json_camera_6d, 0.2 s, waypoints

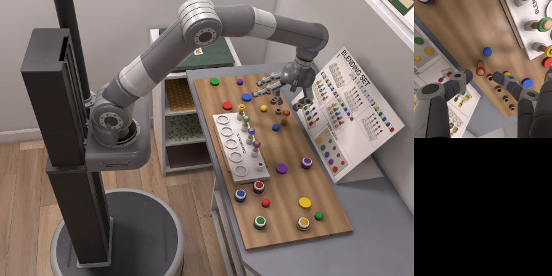R 292 -127 1457, -11 67 74, -91 -37 19, 36, tips 0 -31 176, 30 120 161, 0 28 178, -30 124 157. Base. Camera 1098, 7 -68 -73
{"arm": {"position": [0.292, -0.127, 1.457], "rotation": [-0.398, 0.650, -0.647, -0.910, -0.366, 0.193], "gripper": 0.036, "thumb": [0.000, -0.031, 0.176], "index": [0.030, 0.120, 0.161], "middle": [0.000, 0.028, 0.178], "ring": [-0.030, 0.124, 0.157]}, "base": [0.000, 0.000, 0.000]}

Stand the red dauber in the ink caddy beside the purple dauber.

{"arm": {"position": [0.302, -0.130, 1.475], "rotation": [-0.392, 0.654, -0.647, -0.913, -0.363, 0.186], "gripper": 0.036, "thumb": [0.000, -0.031, 0.176], "index": [0.030, 0.124, 0.157], "middle": [0.000, 0.027, 0.178], "ring": [-0.030, 0.124, 0.157]}, "base": [0.000, 0.000, 0.000]}
